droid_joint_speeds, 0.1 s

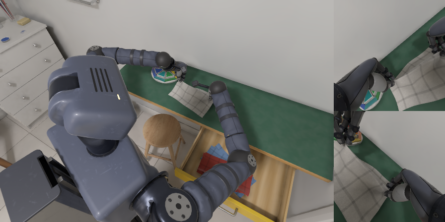R joints 64 8 -65 77 40 -67 35, 633 74 882, 2 9 -100, 89 45 6, 0, tips 14 38 125, 21 52 126, 4 50 126, -13 47 122, -28 49 110. L joints 83 57 -86 110 50 -69 70, 585 251 928, 6 -5 -100, -98 -17 -5, 0, tips 15 -37 125, 22 -50 126, 4 -49 125, -13 -47 121, -28 -49 109. Torso joints 648. Base. Camera 39 -277 1643, 38 47 -80, 74 -67 -5

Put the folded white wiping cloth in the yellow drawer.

[0.18, 0.06, -0.08, 0.07, 0.13, -0.07, 0.14, 1.00, 0.000, 0.000, 0.000, 0.000, 0.000, 0.000, 0.000, 0.000, 0.000, 0.000, 0.000, 0.000, 0.000, 0.000, 0.000, 0.03, -0.01, 0.01, 0.03, 0.02, -0.05, 0.01, 1.00, 0.000, 0.000, 0.000, 0.000, 0.000, 0.000, 0.000, 0.000, 0.000, 0.000, 0.000, 0.000, 0.000, 0.000, 0.000, -0.002, 0.000, 0.000, 0.00]
